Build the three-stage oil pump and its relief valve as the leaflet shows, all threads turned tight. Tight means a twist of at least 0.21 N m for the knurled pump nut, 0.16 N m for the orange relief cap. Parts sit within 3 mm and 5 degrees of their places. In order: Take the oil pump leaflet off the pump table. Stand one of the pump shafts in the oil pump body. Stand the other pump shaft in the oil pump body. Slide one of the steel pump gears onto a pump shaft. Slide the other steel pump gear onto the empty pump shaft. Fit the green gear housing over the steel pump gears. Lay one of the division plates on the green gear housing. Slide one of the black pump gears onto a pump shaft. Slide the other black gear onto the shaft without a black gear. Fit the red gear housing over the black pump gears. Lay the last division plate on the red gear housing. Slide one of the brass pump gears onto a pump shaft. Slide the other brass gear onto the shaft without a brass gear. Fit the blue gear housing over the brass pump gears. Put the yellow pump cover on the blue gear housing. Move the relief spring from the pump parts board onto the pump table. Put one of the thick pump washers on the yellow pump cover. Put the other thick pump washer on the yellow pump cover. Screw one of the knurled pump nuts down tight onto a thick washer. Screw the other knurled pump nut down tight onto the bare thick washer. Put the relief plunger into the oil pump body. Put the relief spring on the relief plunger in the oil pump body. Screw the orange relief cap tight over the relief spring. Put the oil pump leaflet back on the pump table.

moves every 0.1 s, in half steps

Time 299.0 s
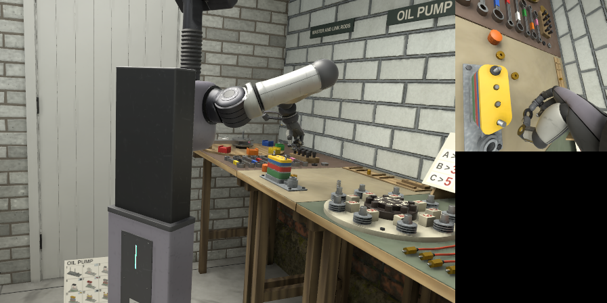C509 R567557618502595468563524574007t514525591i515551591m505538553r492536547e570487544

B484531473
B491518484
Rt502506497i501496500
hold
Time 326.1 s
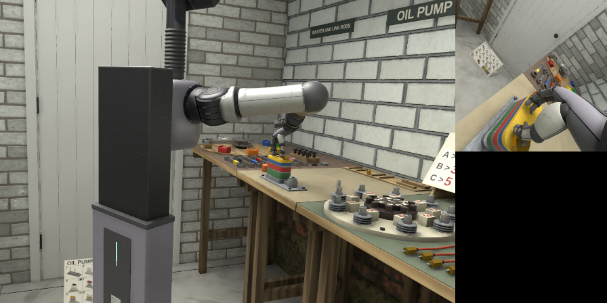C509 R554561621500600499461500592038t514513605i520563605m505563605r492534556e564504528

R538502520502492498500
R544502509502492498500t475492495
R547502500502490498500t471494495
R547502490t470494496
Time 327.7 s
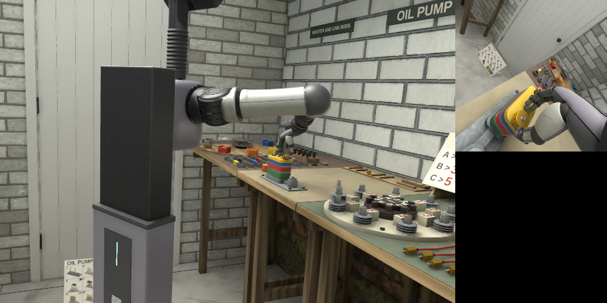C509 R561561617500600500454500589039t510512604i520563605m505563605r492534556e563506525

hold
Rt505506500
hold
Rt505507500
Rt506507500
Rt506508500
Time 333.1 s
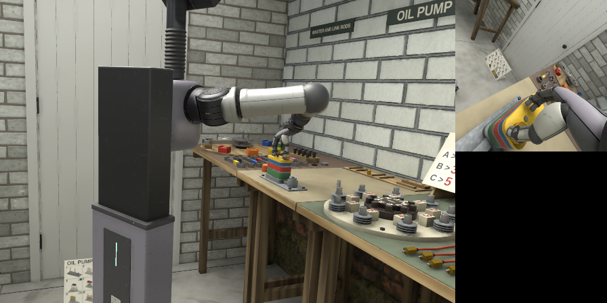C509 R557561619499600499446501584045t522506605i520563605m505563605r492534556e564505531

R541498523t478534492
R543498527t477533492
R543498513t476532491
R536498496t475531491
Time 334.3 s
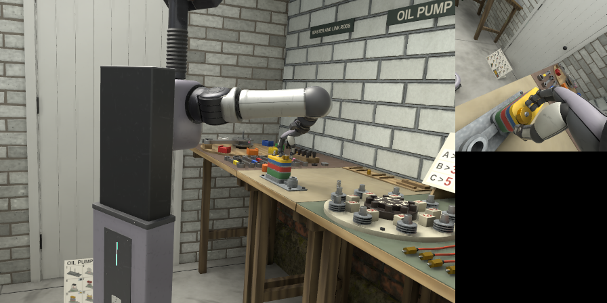C509 R561561614500600500444500583037t513514605i520563605m505563605r492534556e563507525

Rt500501500
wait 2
R498498502500504500500t500505500i499495500m500496500
R498498502500508500500
R498498500500514500500t500505500i500495500m500496500
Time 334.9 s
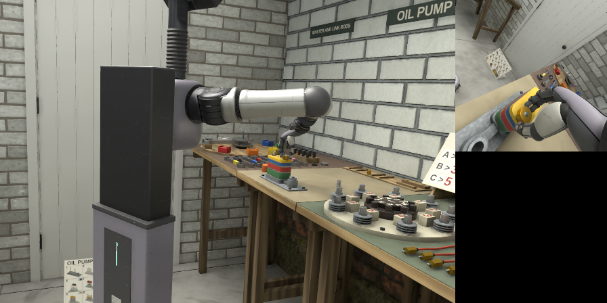C509 R562561614500600500445500584029t513518605i520559605m505560605r492534556e563507524

R498498500500518500500t499505500i500495500m501496500
R498498500500524500500t499504500i500495500m501496500
R498498500500534500500t500505500i500499500m500496500
R498500500500560500500t500503499i500498499m500499500
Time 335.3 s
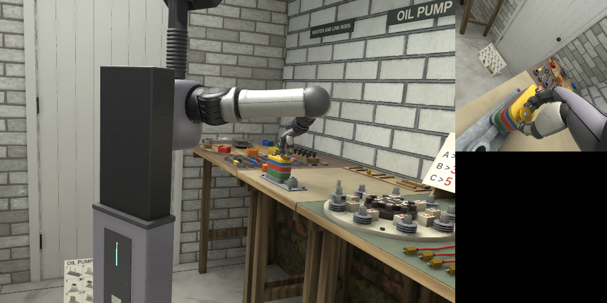C509 R561561614500600500458500591023t512522605i520557606m505557605r492534556e563507522

R498500498500588500500t501509497i499495498m499497498r500500498
R498500500500610500500t502515495i499491497m500494497
R496498501502620500500t502516495i498490497m500492497r500500497e493500481
R496498503502626500500
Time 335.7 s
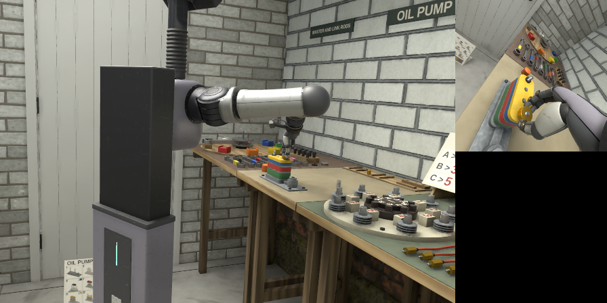C509 R561561614500600498511502599021t511524604i520557605m505557605r492534553e561507518

R496498503504634499500t503514496i498490498r500500498
R498498502504640497500r500500498e515478560
R498498502504644497500t504514496r500500498
R498498502504646497500
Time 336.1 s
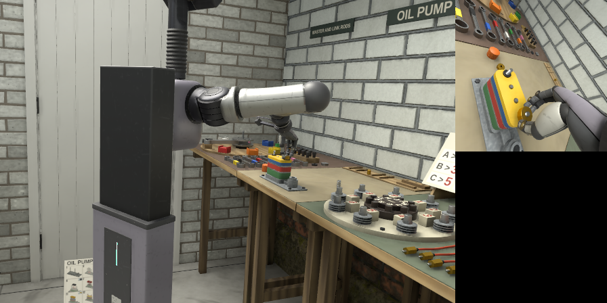C509 R561561614499600499574501567021t511524604i520556605m506557605r492534551e563504524

R500498502502648498500r500500498
R500498502502638498500
R498498502501618496500e497482610
R498498500499596496500t507516496r500501498
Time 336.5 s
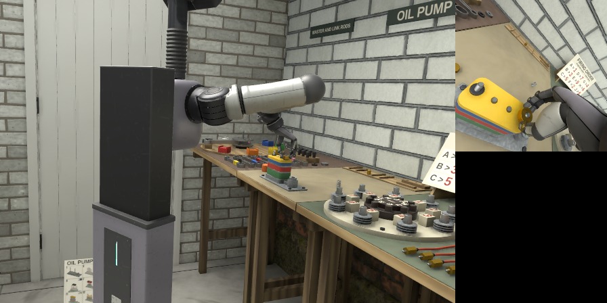C509 R561561615500600500600500503020t508523604i520555605m506557605r492534549e564499543

R498498498500582498500
R498498500500566500500t510516496
R498498502500544500500
Rt512516495m499495498r500501499
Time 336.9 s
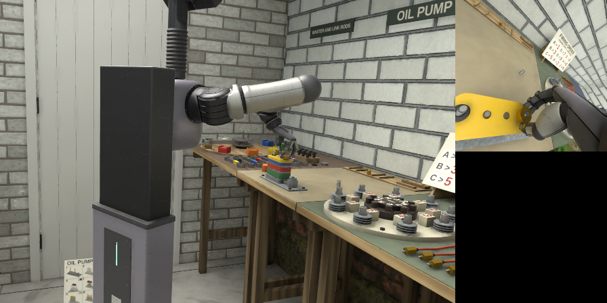C509 R561561614500600500596500471019t507523604i521555605m506555604r492535547e563498552

hold
Rt514516495
hold
hold
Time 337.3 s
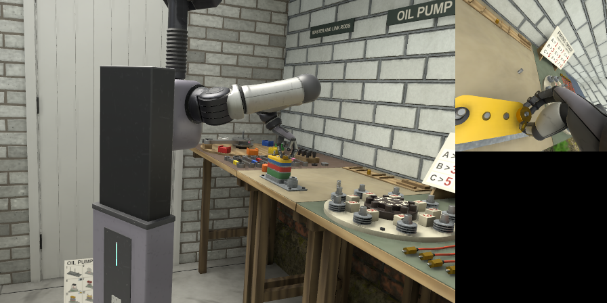C509 R561561614500600500595500468019t508524604i521556605m505555604r492536547e563498553

R499498504500512500500e494484511
R499498504500522500500e489476520
R499498504500530500500i497490497e486468525
R499498504502534500500e484468527
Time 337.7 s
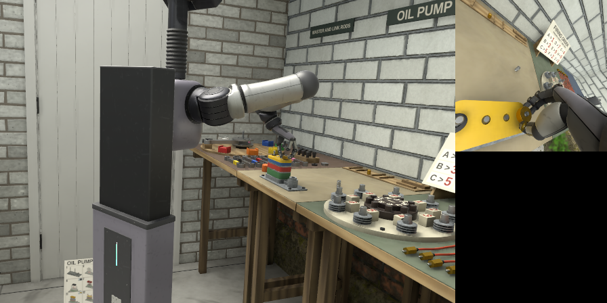C509 R561561614500600500591500459019t508524604i521556605m505555604r492536547e561496555

R499498504502534500500
R498498502502534500500e486478525
R500498502500526500500
hold
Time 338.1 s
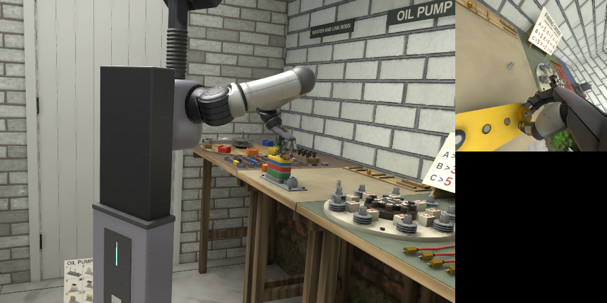C509 R561561614500600500584500445020t512523604i520556605m505556604r492536547e559492559

hold
R498498500
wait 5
R498496500
hold
hold
Rt505508498i499495498m500497499
Rt499500500i500499500m500499500
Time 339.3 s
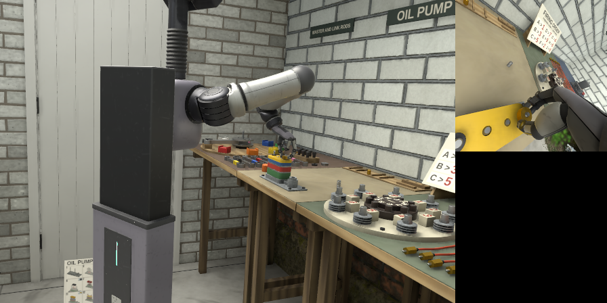C509 R561561615500600500583500444021t512523604i520556605m505556604r492536547e559492560

Rt500499500i500502500m500501500
Rt500498500i500503500m500503500
Rt501497500i500504500m500504500
Rt501494500i500506500m500506500r500499502
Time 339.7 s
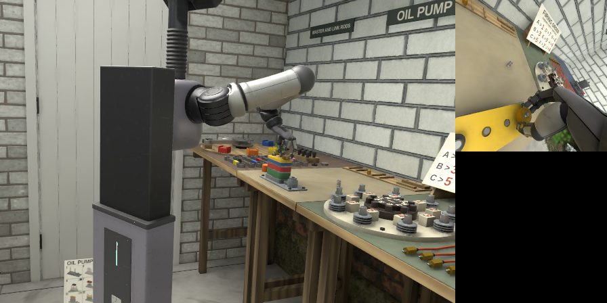C509 R561561614500600500582500443027t512520604i520559605m505559605r492536547e559492560

Rm500504500r500499504
Rr500500505
Rt500499500r500499505
Rm501501501r500499504
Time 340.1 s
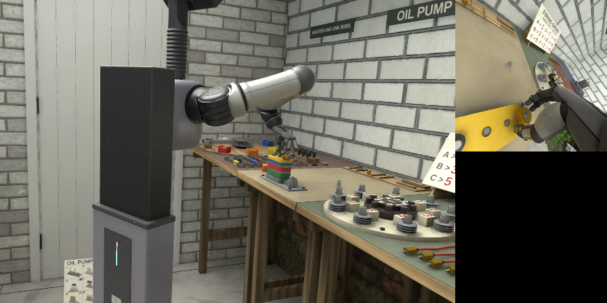C509 R561561614500600500582500443036t512515604i520564605m505563605r492535551e559492560

Rr500499503
Rr500500502
R498500500500476500500
R498500500500434500500r500500501
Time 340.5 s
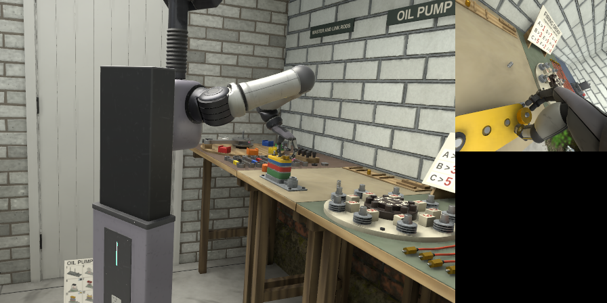C509 R561561615500600500585500448036t512515604i520564605m506564606r492534555e559491559

R498500498500392500500e515494422
R498498498500366500500
R495498497500354500500
R496496499500352500500e513528364
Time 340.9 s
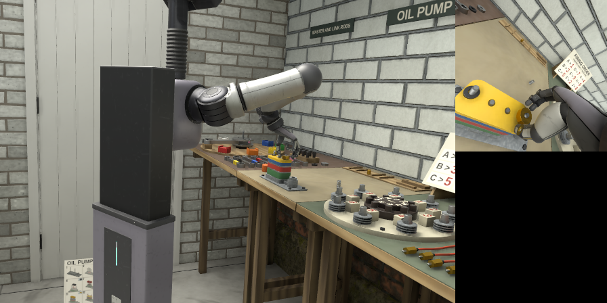C509 R562561614499600500599501513036t512515604i520564605m506564606r492534555e561491546

R494496501502374498500
R494496501502416498500
hold
R496498501500482498500
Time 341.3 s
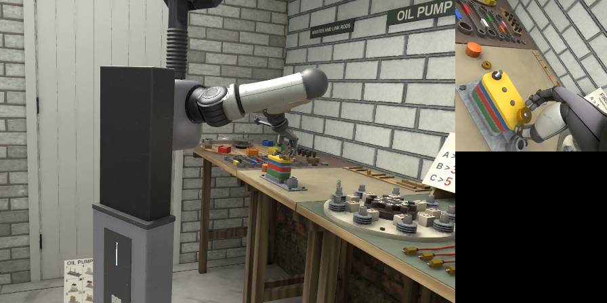C509 R561561614500600500583500555036t512515604i520564605m506564606r492534555e562495532

hold
hold
hold
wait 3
R500500500500504500500t500505500i500494500m500494500
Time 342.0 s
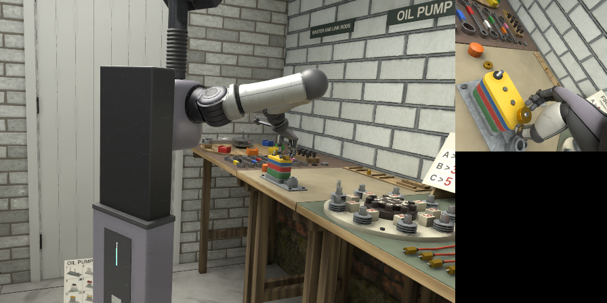C509 R561561614500600500583500556036t512515604i520564605m506564606r492534555e562495531

R500500500500510500500
R500500500500514500500t500505500i500494500m500494500
R498500500500518500500t500504500i500494500m500494500
R498500500500524500500t500504500i500494500m500494500
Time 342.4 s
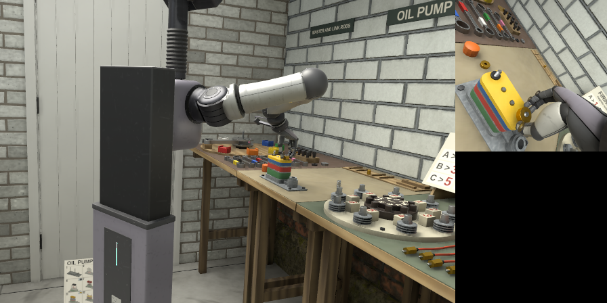C509 R561561614500600500585500553025t512520604i520558606m506558606r492534555e562495532

R498500500500530500500t500499500i499499500m500496500
R498500500500536500500t501510497i498494498m499495497r500500499
R496500501500538500500t503521493i498490496m499491495r500500497
R496498501500540500500t504528490i498485495m499487494
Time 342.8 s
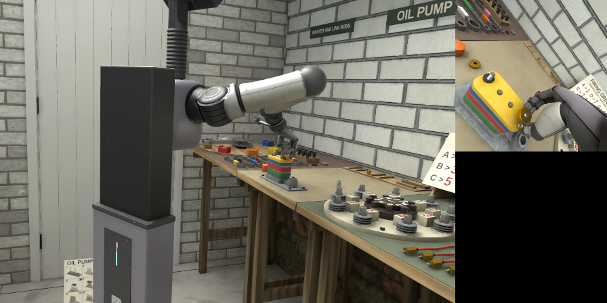C509 R561562614500600500593500536021t511522604i520555605m505555605r492534554e562493537

R498498500500540500500t505524492i498487496m500489495
R498498500500540500500t506526490i498486495m499487494r500500498e498496537
R498498500500540500500t508526490m499487494r500500498
R498498498500540500500r500500498
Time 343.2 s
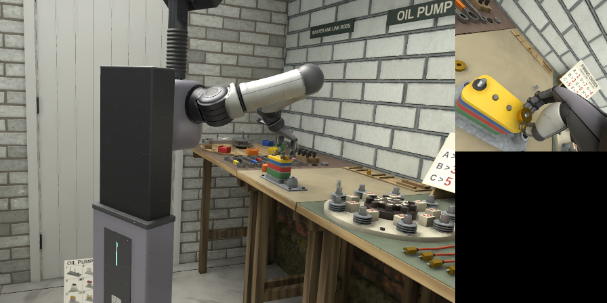C509 R561562614500600500599500516019t508523604i521554605m505554605r492534551e562492543

R498496500500538500500r500500498
R498496500500532500500
R498496500500524500500t512525491r500500498
R498498500500518500500
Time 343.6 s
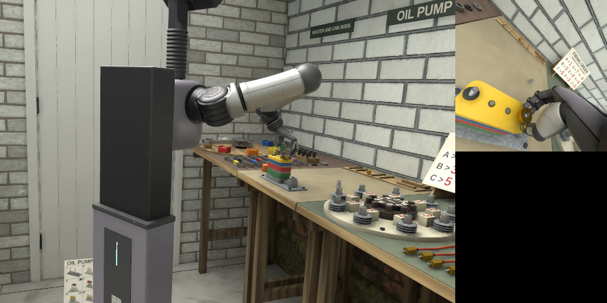C509 R561562614500600500600500498018t506523603i522553605m505554605r492534549e561491547

R498498500500516500500t514526490r500501498
R498498500500516498500
R498498500500500500500t515526490
hold
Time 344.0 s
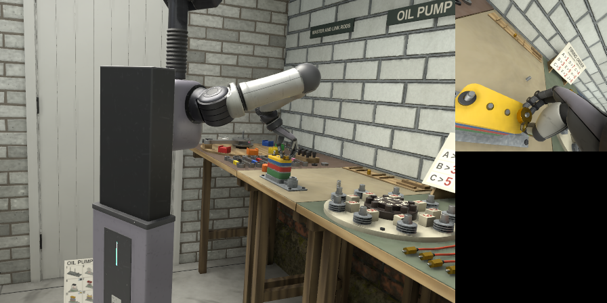C509 R561562614500600500600500492018t506524603i522553605m505554605r492535547e561491549

Rt517526490r500501499
hold
Rt517526489i496487495
Rt515526490m500488495
Rt509513497i498494498m500494498
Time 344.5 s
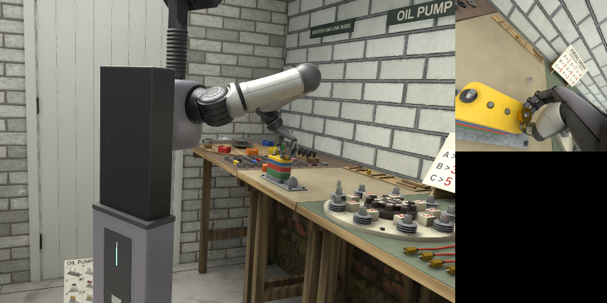C509 R561562614499600501600501495018t507523603i521554605m505554605r492536547e561491548

Rt500499500i501500500m499500500
Rt500498500i501501500m500502500
Rt501497500i500503500m500503500
Rt501497500i500504500m500504500
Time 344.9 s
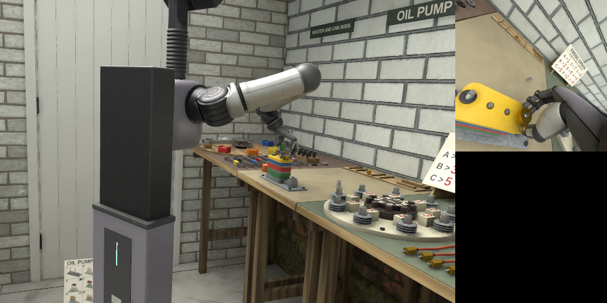C509 R561561614499600501600501495023t505520603i522555605m505556605r492536546e561491548

Rt503492500i499509500m500508500r500499503
Rt504493500r500499504
Rt505495501i498506500m501505500r500500505
Rr500499505
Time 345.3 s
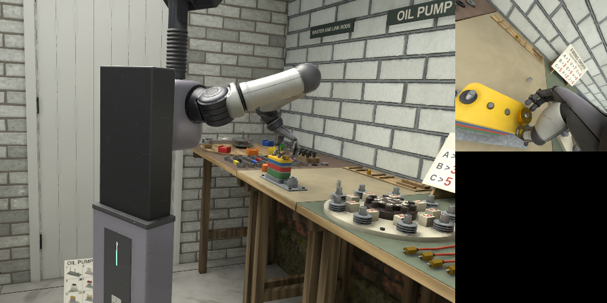C509 R561561614499600501600501495038t510513604i521564605m505564605r492535550e561491548

Rr500499504
R496488501t501501500r500499503
R496472503t501501500
R496454523500496500500r500500501
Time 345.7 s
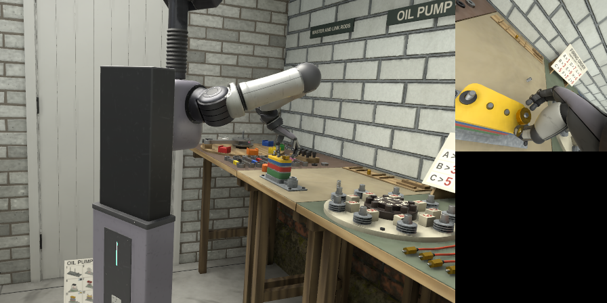C509 R561560614499600501600501495039t512513604i520565605m506565605r492534555e561490548

R494438550500488500500
R492446585500476500500
R491470611500466498500e482492570
R490498628500458498500e482506584
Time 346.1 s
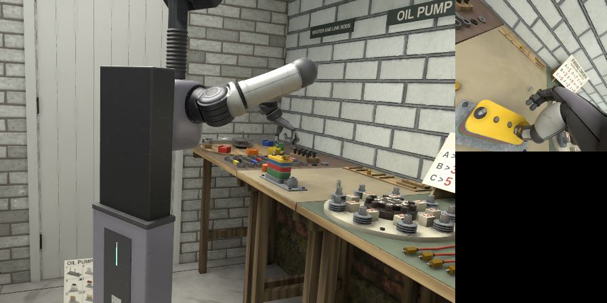C509 R561553624499600500600501504039t512514604i520565605m506565605r492534555e558486554

R489518636500454498500e481520591
R489538634500452500500
R488554630502450500500
R489574614502450500500
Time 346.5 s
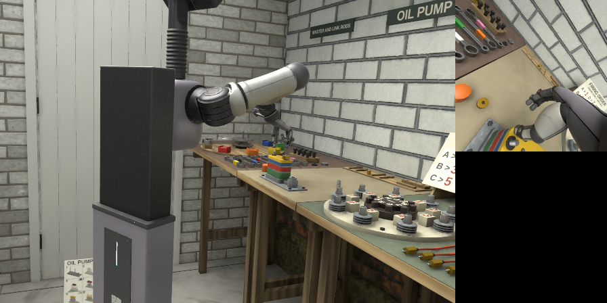C509 R559557645500600499596501528039t512514604i520565605m506565605r492534555e555490568

R492594595502452500500
R494602570502458498500e493562550
R496602545502470498500e496562537
R496584525502480500500
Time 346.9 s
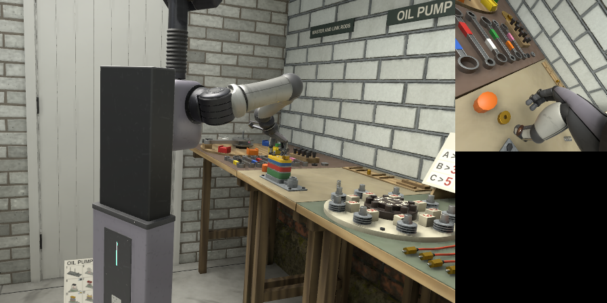C509 R558571658500600500587500549039t512514604i520565605m506565605r492534555e553499577

R498564511
R496540503
hold
hold
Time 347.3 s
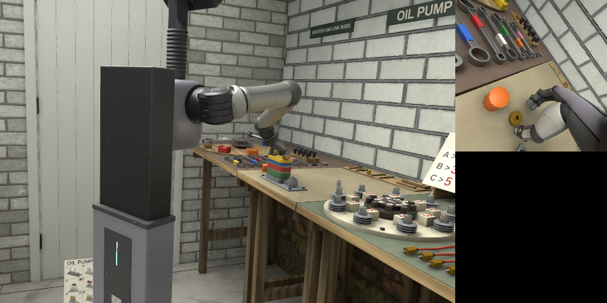C509 R558580659500600500585500553039t512514604i520565605m506565605r492534555e553503579

hold
hold
R498498500
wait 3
R498514500
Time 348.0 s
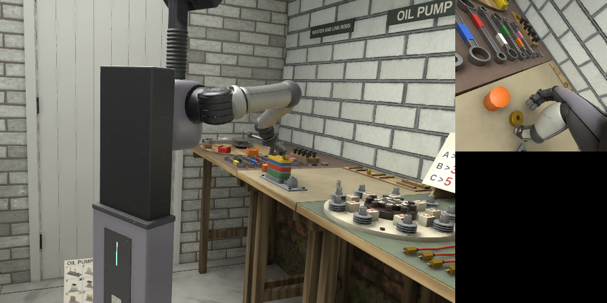C509 R558580659500600500585500553039t512514604i520565605m506565605r492534555e553503579

R498528500
R498536498
R498532498
R498520498
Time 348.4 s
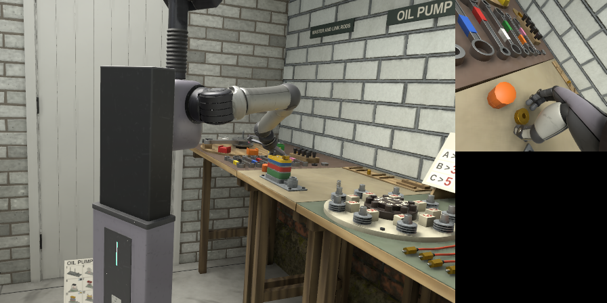C509 R558585659500600500585500553039t512514604i520565605m506565605r492534555e553506580

hold
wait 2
R498500500
hold
Rt500504500i500496500m500496500
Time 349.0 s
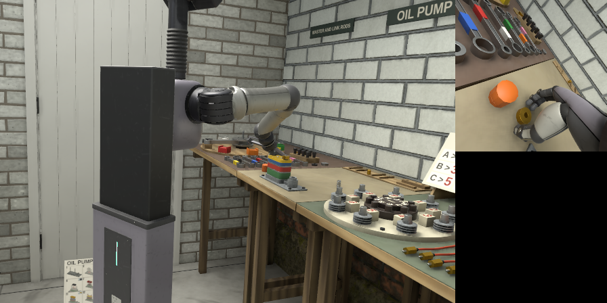C509 R558586659500600500585500553039t512514604i520565605m506565605r492534555e552506580

Rt500512500i500488500m500489500
Rm500489500
Rt501504500i500499500m500499500
Rt501506498i499500499m500499499r500500498
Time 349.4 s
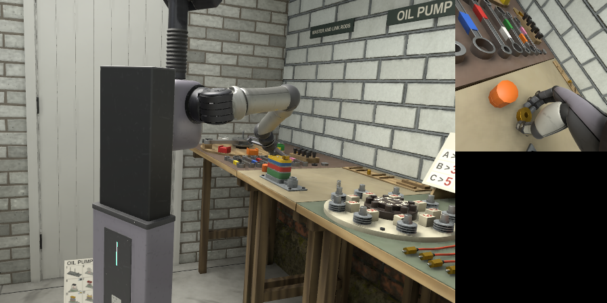C509 R558586659500600500585500553023t512521605i520557605m506557606r492534555e552506581

Rt501511497i499497499m499497498
R498496500r500500498
R498480498t500510498i499493499m500493498r500500498
R498460498r500500498
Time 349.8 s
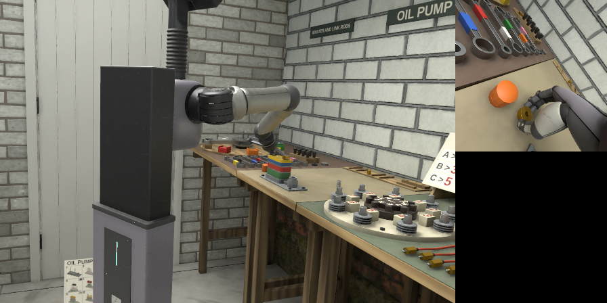C509 R558586659500600500585500553022t513523604i520558605m505557605r492534553e552506580

R497430496t501511497i499493498m500493498r500500498e507466481
R495406493500498498500r500500498e507454472
R494398487500490500500
R492402479500478500500r500500498
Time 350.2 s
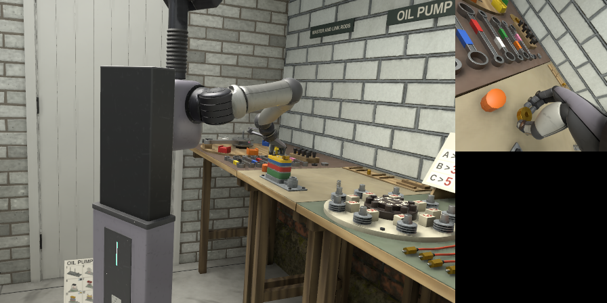C509 R558574658500600500584500554021t512523604i520557605m505556605r492534550e554500577

R491412471500466500500
R488422464500456500500
R486432454500452500500t500512497r500501498
R484442444500450500500
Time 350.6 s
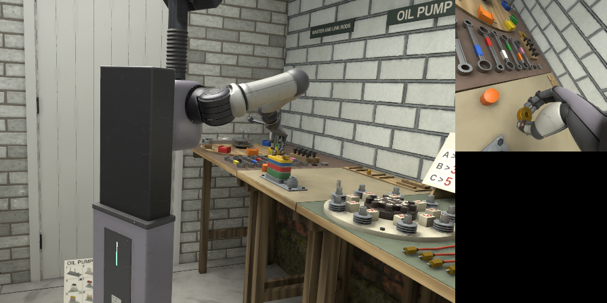C509 R557562653500600500572500570021t512523604i520557605m505556605r492534548e557493566

R483454436500450500500e526488404
R480462430500448500500e525498400
R479470428500448500500r499501499e521506401
R479476428500450500500e516510404
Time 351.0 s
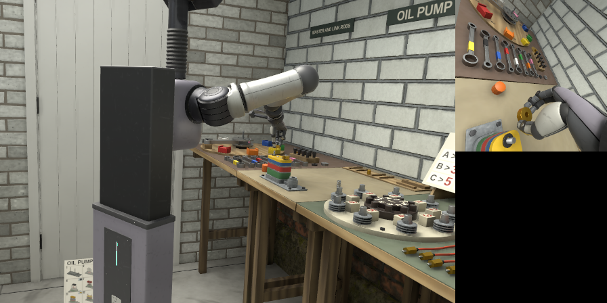C509 R555556644500600500553500585021t512523604i520556605m505556605r492535547e561492551

R484492444500462500500
R487504462500476500500
hold
R495506493
